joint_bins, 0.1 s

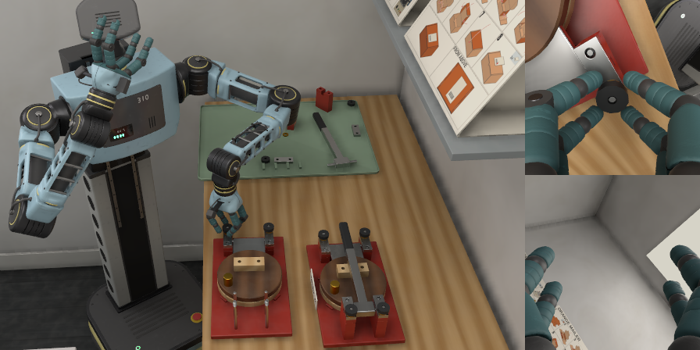R joints 65 28 -26 111 -1 29 120, 350 -68 679, -25 60 75, 29 -70 66, 99, tips 19 -58 131, 19 58 131, -19 58 131, -19 -58 131. L joints 80 39 -87 110 81 -90 100, 429 110 80, 0 0 -100, -87 -50 0, 17, tips 19 17 131, 19 -16 131, -19 -16 131, -19 16 131. Torso joints 729. Base. Camera 1540 -517 1282, -65 43 -63, 56 83 0

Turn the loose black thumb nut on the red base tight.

128 128 128 128 128 128 128 227 128 128 128 128 128 128 128 128 128 128 128 128 126 127 130 128 126 126 173 29 128 125 127 128 130 128 128 131 128 128 126 128 128 128 128 128
